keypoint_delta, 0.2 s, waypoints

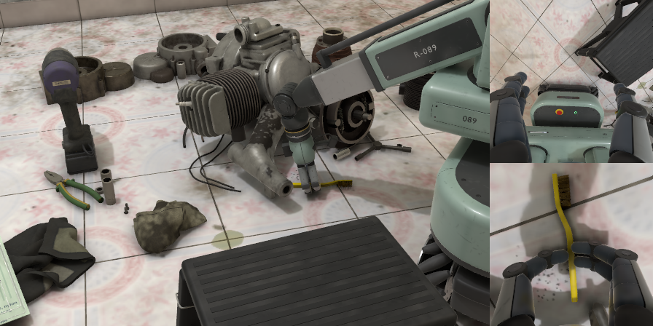R 141 892 1262, 24 97 -1, -4 0 -100, 4, tips 0 -12 129, 12 8 130, -12 10 130. L 338 370 526, 0 100 0, -85 0 53, 126, tips 0 75 145, 12 -74 147, -12 -74 147. Camera 895, -2 54 84, 100 3 0

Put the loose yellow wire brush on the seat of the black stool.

R500495500500500496500500505t500503498i500498499m500497498 L500500500
